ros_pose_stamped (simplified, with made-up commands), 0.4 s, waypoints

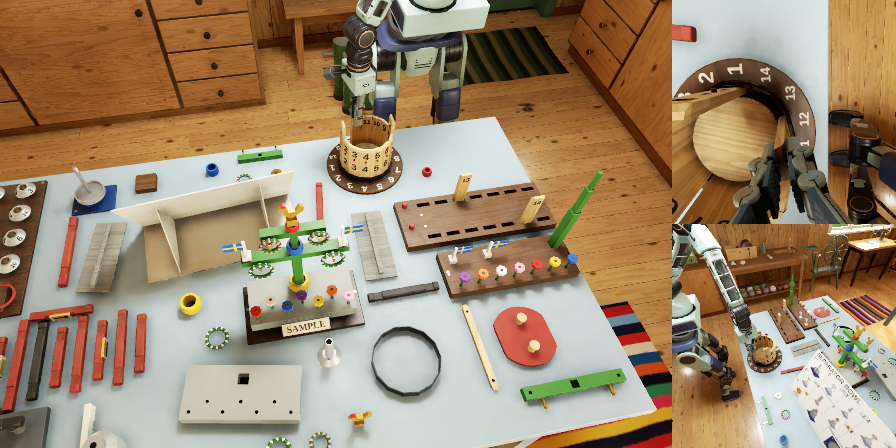R 334 -306 112, 1 0 -100, -98 -21 -1, 9. Base. Camera 1403 -585 1108, -57 12 -81, 20 98 0
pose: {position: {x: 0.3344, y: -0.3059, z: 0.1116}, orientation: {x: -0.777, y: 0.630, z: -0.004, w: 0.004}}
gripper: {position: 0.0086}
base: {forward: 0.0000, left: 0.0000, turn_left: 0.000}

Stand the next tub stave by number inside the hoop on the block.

pose: {position: {x: 0.3344, y: -0.3059, z: 0.1066}, orientation: {x: -0.777, y: 0.630, z: -0.004, w: 0.004}}
gripper: {position: 0.0236}
base: {forward: -0.0001, left: 0.0000, turn_left: 0.000}
